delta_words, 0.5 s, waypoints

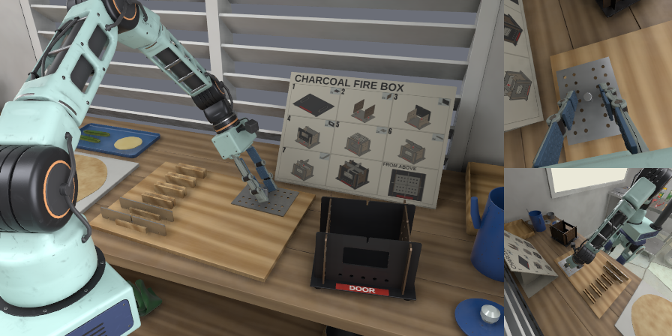R 10 621 950, 47 86 -22, -43 1 -90, 44. Base. Camera 1482, -2 51 86, 100 4 0

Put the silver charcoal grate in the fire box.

R right 0 tipnear 1 close 44 B500499500
